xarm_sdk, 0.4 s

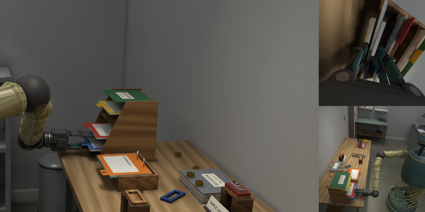R 868 311 856, 99 -16 -4, 4 0 100, 30. Base. Camera 184 -1546 1467, 46 86 -22, 89 -46 7
arm.set_servo_cartesian([868.2, 311.2, 856.0, 92.5, 0.3, 80.9])
arm.set_gripper_position(226)
base.move(0.0, 0.0, 0.0)

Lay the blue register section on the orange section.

arm.set_servo_cartesian([866.9, 311.6, 854.9, 92.5, 0.2, 80.9])
arm.set_gripper_position(0)
base.move(-0.1, 0.0, 0.0)
